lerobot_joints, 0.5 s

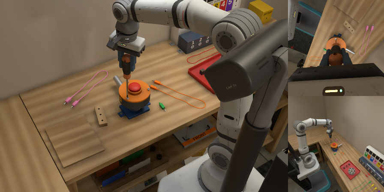R joints -16 5 104 0 70 74, 481 123 1124, 1 0 -100, 84 54 1, 31. Torso joints 469. Base. Camera -334 593 1920, 59 -39 -71, -53 -84 2
{"j1.pos": -16.3, "j2.pos": 5.4, "j3.pos": 103.9, "j4.pos": 0.0, "j5.pos": 70.2, "j6.pos": 73.5, "grip.pos": 29, "t1.pos": 469.4, "forward.pos": 0.0, "left.pos": 0.0, "turn_left.pos": 0.0}

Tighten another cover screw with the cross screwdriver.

{"j1.pos": -16.2, "j2.pos": 5.5, "j3.pos": 103.9, "j4.pos": 0.0, "j5.pos": 70.1, "j6.pos": 6.8, "grip.pos": 20, "t1.pos": 469.4, "forward.pos": 0.1, "left.pos": -0.1, "turn_left.pos": 0.0}
